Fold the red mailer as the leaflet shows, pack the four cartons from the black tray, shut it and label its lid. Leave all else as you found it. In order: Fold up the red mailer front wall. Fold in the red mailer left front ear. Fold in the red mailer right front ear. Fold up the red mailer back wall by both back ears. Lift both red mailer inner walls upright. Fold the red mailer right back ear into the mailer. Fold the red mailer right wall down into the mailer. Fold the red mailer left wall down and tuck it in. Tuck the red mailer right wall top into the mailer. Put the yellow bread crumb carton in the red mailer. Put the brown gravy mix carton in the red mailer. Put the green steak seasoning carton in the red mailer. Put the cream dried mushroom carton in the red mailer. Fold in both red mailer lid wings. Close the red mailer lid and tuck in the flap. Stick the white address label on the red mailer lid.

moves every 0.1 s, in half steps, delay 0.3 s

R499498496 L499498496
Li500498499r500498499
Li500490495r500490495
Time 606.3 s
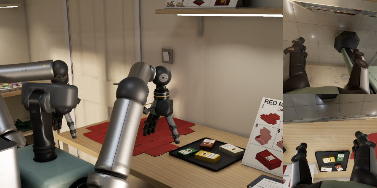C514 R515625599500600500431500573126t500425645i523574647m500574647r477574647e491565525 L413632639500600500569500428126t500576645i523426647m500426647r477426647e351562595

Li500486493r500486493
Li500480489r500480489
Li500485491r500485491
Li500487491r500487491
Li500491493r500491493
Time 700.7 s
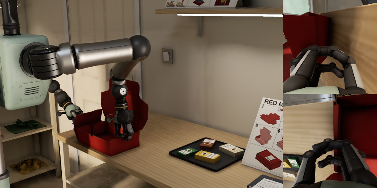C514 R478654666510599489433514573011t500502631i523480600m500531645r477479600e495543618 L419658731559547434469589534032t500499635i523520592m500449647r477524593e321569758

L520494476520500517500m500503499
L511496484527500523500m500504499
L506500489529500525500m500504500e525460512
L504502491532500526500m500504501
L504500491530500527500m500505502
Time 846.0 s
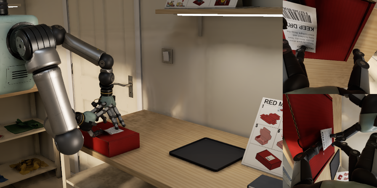C514 R451640679557543570534410528030t500471645i523602630m500520646r477601630e434613559 L452646707495600505427493568126t500575645i523397629m500426647r477398630e395536718

R490498492t500494500i500503497m500508500
R483496485t500493500m500507500
R480494481 L498510498
R473494479 L498510498505498505500
R473494479t500502499 Lm500507503
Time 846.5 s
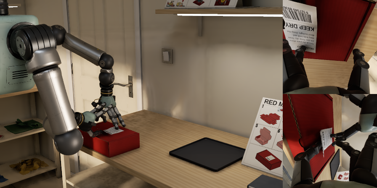C514 R450640678557543570534410528042t500467646i523601631m500526646r477601631e433614558 L452646707495600505427493568126t500575645i523397629m500425646r477398630e395536718

R473494479500500500500t500503499
R473494475500502500500t500504499 Lm500509504
R472494471500506500500t500504499e462506485 Lm500510504
R477496474500506500500t500504499e446506482 Lm500511504
R479498478500506500500e446504482 Lm500512505
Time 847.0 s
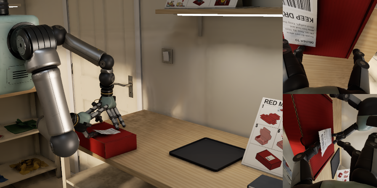C514 R443639672558543569534410527042t500468645i523600631m500528646r477601631e429614554 L452647707495600505427493568126t500575645i523397629m500422645r477398630e395536718

R489496488e470502492 Lm500513505
R497498496
Rt500501500 Lm500514505
hold
Lm500515505
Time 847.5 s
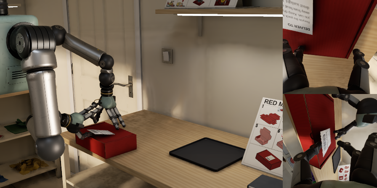C514 R440638668560543567535410526039t500471644i523600631m500528646r477601631e420615551 L452646706495600505427493568126t500575645i523397629m500423645r477398630e395536718

Rt500500501
R498500500 Lm500516506
Lm500516506
R498500502 Lm500517506
Rt500499500
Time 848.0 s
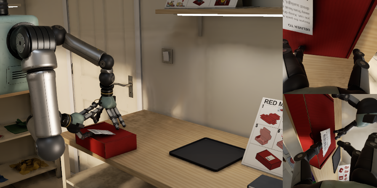C514 R440638668560543567535410526039t500471645i523600631m500528646r477601631e420615551 L452646706495600505427493568126t500575645i523397629m500423645r477398630e395536718

R500500500
Lm500518505
R503498504
R505498507
R506500511500498500500 Lm500518506
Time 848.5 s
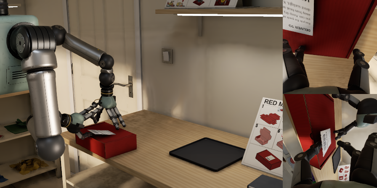C514 R440638668560543567535410526040t500470645i523600631m500528646r477601631e420615551 L452646706495600505427493568126t500575645i523397629m500424646r477398630e395536718

R507500513 Lm500518506
R508500511500498500500 Lm500519506
R506500511
R503500507500498500500
R501498504
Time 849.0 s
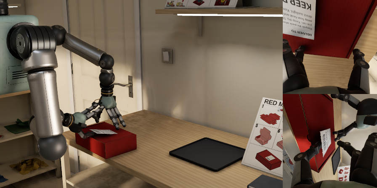C514 R442638671559543568535410526040t500470645i523600631m500528646r477601631e421615552 L453646706495600505427493568126t500575645i523397629m500425646r477398630e395536718

Lm500520506
hold
hold
L493500505m500521506
R500500502 L493490505
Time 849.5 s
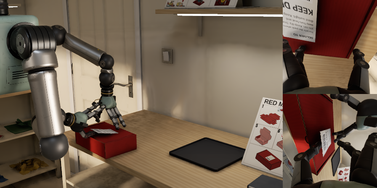C514 R443638672559543569534410527040t500470645i523600631m500528646r477601631e422615553 L453646706495600505427493568126t500575645i523397629m500425646r477398630e395536718

R501500504 L493480503e510480490
R501500504500498500500 L494474499m500509502e509478492
R503500504500496500500 L488476490m500492498
R507500507 L475486478502502502500m500484496
R510500510500496500500 L470490473502504500500m500484495
R511502512500494500500 L470494473500504500500
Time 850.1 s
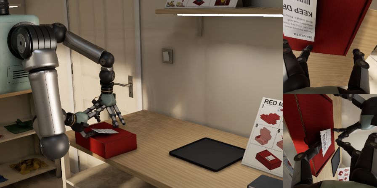C514 R444639674558543569534410527040t500470645i523600631m500528646r477601631e424615553 L451642706493600507427490568115t500576645i523397629m500442651r477398630e395532718

R507500507 L478496482
hold
Ri500502498
R500500500
L497500496502502500500
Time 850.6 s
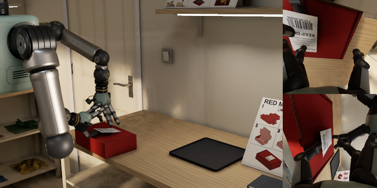C514 R446639676556543571533410528040t500470645i523601630m500528646r477601631e427614553 L446640701493599507428490569126t500575645i523397629m500427647r477398630e393531721

Ri500502497 L502504500502512500500
L509510506500528500500
Rt500500499 L514514510500536498500
Ri500504495 L516516509502536498500
Ri500503497 L511516506502526500500
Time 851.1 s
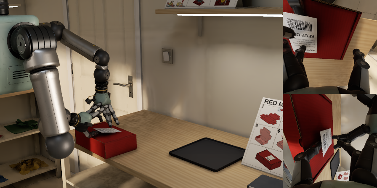C514 R446639676556542571533410528040t500470645i523600632m500528646r477601631e427614553 L447641702492599507435490576126t500576645i523397629m500426646r477398630e394531720

Ri500502498 L504516501
L500514500
L496514499
Rt500500501i500502498 L496518499
L495520497m500501501
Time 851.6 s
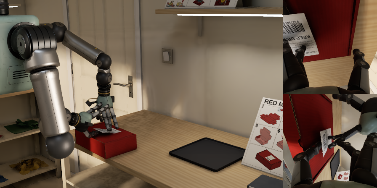C514 R446639676556543571533410528040t500470644i523599633m500528646r477601631e427614553 L449645704494599509451490586126t500576645i523397629m500426646r477398630e396533718

L497520496502500502500
Ri500505495
Lm500503502
Lm500504502
Rt500502499
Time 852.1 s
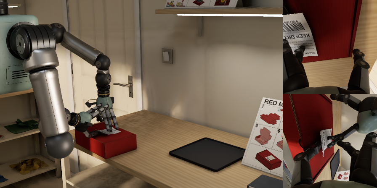C514 R446639676556543571533410528041t500469645i523597634m500528646r477601630e427614553 L449647704497600506451494587126t500576645i523397629m500424646r477398630e394534720

R497498496 L497516494m500505502
R495498495 L497520496
R493498493 Lm500506503
R490496492 Lm500507503
R488496488
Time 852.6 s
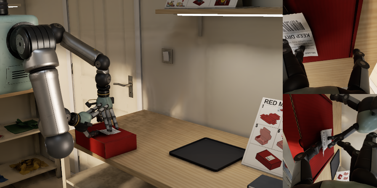C514 R446639676556543571533410528040t500470645i523598634m500528646r477601630e427614553 L449647704497600505451495587126t500576645i523397629m500423645r477398630e393534720

R485496487 Lm500509504
R485496487 Lm500511504
R490496490 Lm500512505
R497500494 Lm500513505
Lm500513505
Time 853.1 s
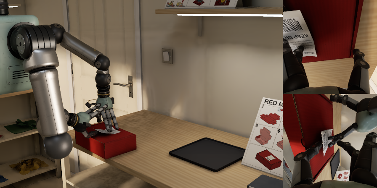C514 R443639674556543571533410528039t500470645i523598634m500528646r477601630e425614552 L450647704498600504451495587126t500576645i523397629m500421645r477398630e393534720

Lm500514505
Rt500499500 Lm500515506
Lm500516506
Lm500516506
Lm500517506
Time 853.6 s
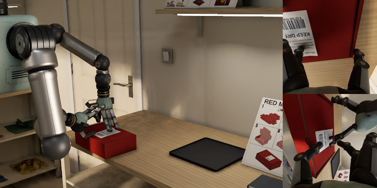C514 R442639673556543571533410528039t500471644i523598634m500528646r477601630e425614551 L450647704498600504451495587126t500576645i523397629m500422645r477398630e393534720

Lm500517506
Lm500518506
R502500498 Lm500519506
hold
Lm500520506
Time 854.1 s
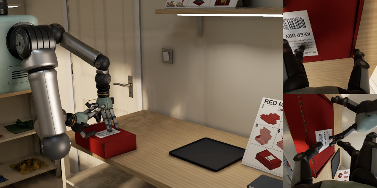C514 R442639673556543571533410528040t500470644i523598634m500528646r477601630e425614551 L450647704498600504451495587126t500576645i523397629m500423645r477398630e393534720

R498498498t500502500m500498500r500501499 L494516501
R490498492t500505500m500494500 L494508501m500520506
R483498485t500508500m500491500 L494500501e526492477
R480496483t500511500m500489500r500502498 L494494501m500520506e522488479
R477498484t500511500m500495500 L490488500e514494489
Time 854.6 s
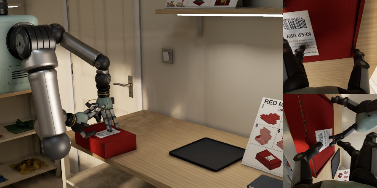C514 R442639672556543571533410528038t500471644i523598634m500527646r477601631e424614551 L450647703498600504451495587126t500576645i523397629m500424646r477398630e393534720

R474506483t500504500m500495500 L480484490m500513504e506492497
R474510481t500504500m500497500 L470482481m500506502
R474512481t500502499m500494498r500502498e490500492 L464488472504500501500m500491498
R471514479500502500500t500499500m500499500e489502494 L459496467m500485495
R474512481t500502500m500499500 L457498466m500486495
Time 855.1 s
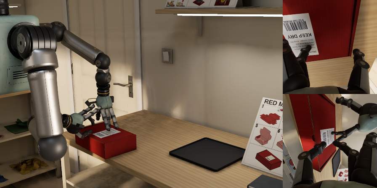C514 R436640668556543571533410528016t500482645i523598634m500516647r477600631e421614547 L447643701495600508451491587115t500576645i523397629m500443652r477398630e394531720

R474512481t500506498i500504497m500491497r500502499 L461500469m500491497
R474514481t500513495i500501499m500481491r500499501 L469508475
R476514480t500500501i500504496m500502501r500503497 L478512482
R476514480500502500500 L486516489
R474512481r500502498e469496486 L493516493
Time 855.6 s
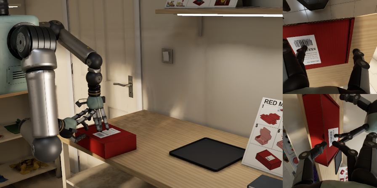C514 R429643662556543571533410528000t500488643i523599632m500506643r477600632e417614544 L437644693495599509451489586126t500575645i523397629m500426647r477398630e391531722

R474512481r500503497e462494481 L497516496
R476512482i500501499 L497516496
L498516498
L500512500
L507508503m500501500
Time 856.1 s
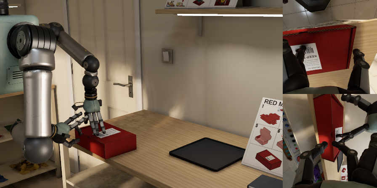C514 R423647658557543570534410528011t500485645i523602629m500514646r477600631e410612540 L435646692496600508451491586126t500576645i523397629m500426647r477398630e390533723

L514504508
L521502514
L524502520m500504501
R498500498 L525502522m500505502e521496482
L525502522m500507503
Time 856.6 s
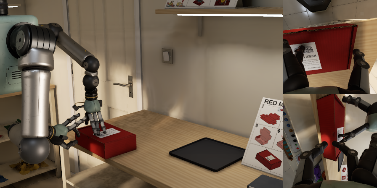C514 R422647657557543570534410528011t500485645i523602629m500514647r477600631e410613540 L437647693496600507451492587126t500576645i523397629m500423645r477398630e391534722

L527502523
L525504522m500508503
L525504522m500509504
L525504522m500510504
L525504524
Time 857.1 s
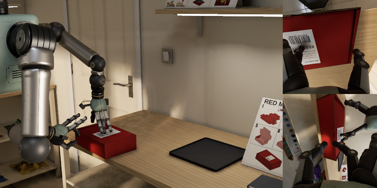C514 R422647657557543570534410528011t500485645i523602629m500514647r477600631e410612540 L445647699495600508451491587126t500576645i523397629m500422645r477398630e394533720

L525506524m500511504
L525506524
L523506522m500512505
L511510516m500512505
L503508507m500513505
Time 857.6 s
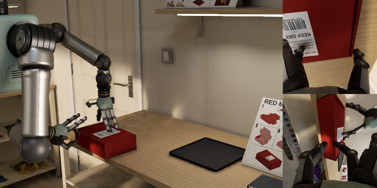C514 R422647657557543570534410528011t500485645i523602629m500514647r477600631e410612540 L452646705496600507452492587126t500576645i523397629m500423645r477398630e396534717

L499496506
L499478506m500514505
L501458504
L500450500m500499500
L496468499m500492497
